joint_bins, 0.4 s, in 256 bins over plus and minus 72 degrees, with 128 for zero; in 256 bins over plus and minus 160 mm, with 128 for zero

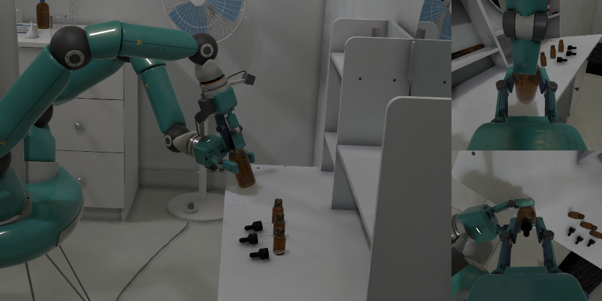R joints -18 35 71 -25 62 166, 619 -116 133, 34 5 -94, 58 -80 17, 34. L joints -18 52 103 149 55 -18, 640 -117 83, 71 -71 1, -68 -68 -28, 43. Torso joints 300. Camera 624 -1796 685, -1 95 -32, 100 2 3

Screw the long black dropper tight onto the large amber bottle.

126 115 134 128 135 110 90 128 128 128 128 128 128 88 128
